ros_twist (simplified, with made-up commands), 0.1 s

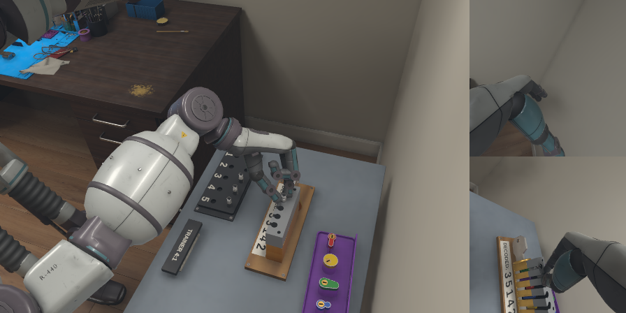R 781 19 967, 38 -31 -87, 78 61 12, 0, tips 21 43 153, 24 69 155, 9 55 79. L 614 532 1297, 78 -26 -57, -23 -96 14, 119, tips 21 14 152, 30 -130 154, 6 -130 154. Camera 884 -542 1642, -24 67 -71, 96 28 -6

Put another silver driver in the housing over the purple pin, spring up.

right_twist: {linear: {x: 0.000, y: 0.000, z: 0.000}, angular: {x: 0.00, y: 0.00, z: 0.00}}
right_gripper: {position: 0.000}
right_thumb: {thumb_x: 0.002, thumb_y: -0.011, thumb_z: -0.004}
right_index: {index_x: 0.000, index_y: 0.000, index_z: 0.000}
right_middle: {middle_x: 0.000, middle_y: 0.000, middle_z: 0.000}
left_twist: {linear: {x: 0.000, y: 0.000, z: 0.000}, angular: {x: 0.00, y: 0.00, z: 0.00}}
left_gripper: {position: 0.119}
left_thumb: {thumb_x: 0.000, thumb_y: 0.000, thumb_z: 0.000}
left_index: {index_x: 0.000, index_y: 0.000, index_z: 0.000}
left_middle: {middle_x: 0.000, middle_y: 0.000, middle_z: 0.000}
